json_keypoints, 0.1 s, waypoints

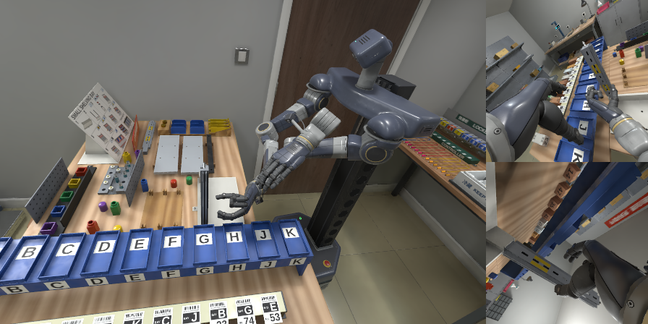R 648 217 997, 99 -12 1, 12 99 -2, 59, tips 15 10 125, 23 84 125, 6 83 126, -10 40 66, -21 39 60. L 500 257 1130, 28 7 -96, -87 -40 -28, 96, tips 15 12 123, 21 -106 124, 4 -106 125, -13 -107 122, -28 -104 102. Base. Camera 786 741 1610, -28 -74 -61, -95 28 10
{"right": {"points": [528.4, 230.4, 995.5, 643.0, 177.5, 997.5, 652.1, 255.7, 996.1], "thumb": [15.4, 9.7, 124.7], "index": [23.5, 83.8, 125.5], "middle": [5.9, 83.2, 125.8], "ring": [-10.3, 39.7, 65.9], "little": [-21.3, 38.5, 60.3]}, "left": {"points": [466.9, 248.8, 1245.1, 449.6, 233.6, 1113.9, 550.8, 280.1, 1146.4], "thumb": [15.1, 12.0, 123.1], "index": [21.1, -105.7, 124.2], "middle": [4.0, -106.2, 125.3], "ring": [-12.5, -106.9, 121.5], "little": [-28.1, -104.4, 102.2]}, "base": [0.0, 0.0, 0.000]}

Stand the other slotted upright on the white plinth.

{"right": {"points": [528.0, 229.7, 995.2, 640.5, 158.2, 997.5, 653.9, 273.4, 995.4], "thumb": [15.3, -12.5, 122.8], "index": [23.5, 103.2, 124.6], "middle": [6.0, 105.9, 124.9], "ring": [-10.4, 39.7, 66.1], "little": [-21.0, 38.3, 60.1]}, "left": {"points": [467.9, 247.9, 1245.2, 449.8, 233.6, 1113.9, 551.4, 279.4, 1146.2]}}
